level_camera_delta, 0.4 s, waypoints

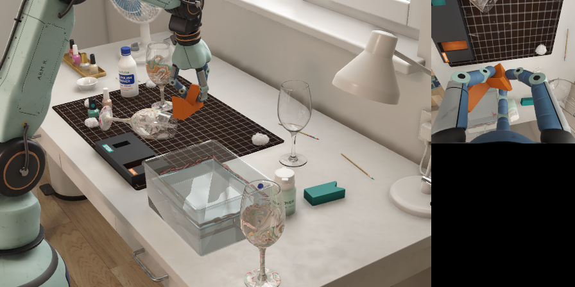R -67 677 1573, 8 99 15, 100 -7 -5, 23, tips 0 -24 146, 11 6 143, -19 10 146. Base. Camera 878, -1 46 89, 100 3 0

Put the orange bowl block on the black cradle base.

R498501499500501500485t500520490i496493497m517480487 B502504504
